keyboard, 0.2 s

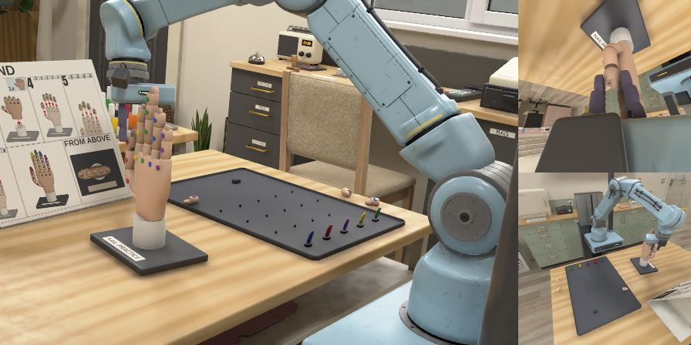R -198 278 1154, 7 96 -26, 96 1 27, 21. Base. Camera 466, 3 27 96, 100 -10 0

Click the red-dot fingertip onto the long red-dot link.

> a1 f1 e3 x21
